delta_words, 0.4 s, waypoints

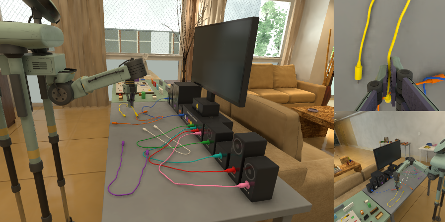R -240 419 1368, 0 100 0, 75 0 66, 2. Base. Camera 487, 1 32 95, 100 -4 0

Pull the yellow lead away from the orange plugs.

R left 40 down 10 away 40 cw 11 close 2 B500500500
